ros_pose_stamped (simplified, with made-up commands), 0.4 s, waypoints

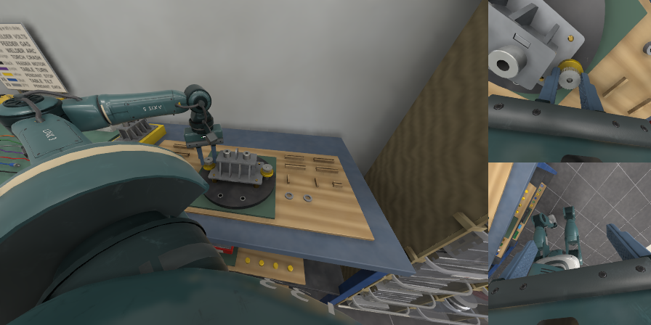R 303 -180 344, 0 0 -100, 0 -100 0, 110. L 278 476 90, 0 0 -100, -90 44 0, 31. Base. Head 49 40. Camera 85 64 446, 50 58 -64, 76 -65 0
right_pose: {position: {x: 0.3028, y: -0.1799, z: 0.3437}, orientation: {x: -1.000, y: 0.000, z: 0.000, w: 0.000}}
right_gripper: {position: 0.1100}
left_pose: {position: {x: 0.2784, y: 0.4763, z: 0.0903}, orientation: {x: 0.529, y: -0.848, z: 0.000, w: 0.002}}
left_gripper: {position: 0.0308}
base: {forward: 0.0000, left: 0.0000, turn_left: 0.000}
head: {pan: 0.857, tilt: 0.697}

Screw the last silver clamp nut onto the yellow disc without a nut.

right_pose: {position: {x: 0.3031, y: -0.1798, z: 0.3436}, orientation: {x: -1.000, y: 0.000, z: 0.000, w: 0.000}}
left_pose: {position: {x: 0.2791, y: 0.4772, z: 0.0904}, orientation: {x: 0.085, y: -0.996, z: 0.003, w: 0.001}}
left_gripper: {position: 0.0214}
